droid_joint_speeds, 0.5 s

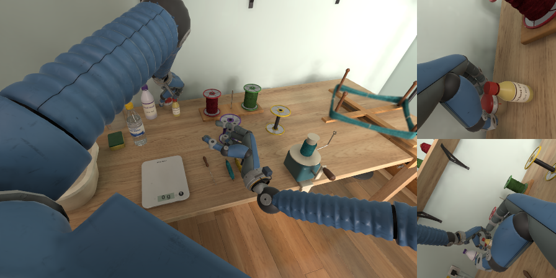R joints 68 9 66 90 -61 48 49, 602 312 159, -2 99 14, 100 2 0, 48, tips 27 24 198, 27 126 200, 11 70 120, -18 65 107. L joints 105 7 -40 69 -62 17 52, 825 747 58, 2 52 -86, -100 3 0, 73, tips 27 -26 198, 42 -124 200, 11 -124 199, -18 -65 107. Torso joints 224. Head 30 42. Camera 94 47 644, 64 37 -68, 50 -86 0

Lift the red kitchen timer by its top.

[0.00, 0.00, 0.00, 0.00, 0.00, 0.00, 0.00, 0.68, 0.000, 0.000, 0.000, 0.000, 0.000, 0.000, 0.000, 0.000, 0.000, 0.000, 0.000, 0.000, 0.00, 0.00, 0.00, 0.00, 0.00, 0.00, 0.00, 0.61, 0.000, -0.007, -0.002, 0.000, 0.021, 0.001, 0.000, 0.018, 0.002, 0.000, 0.000, 0.000, 0.000, 0.00, 0.00]
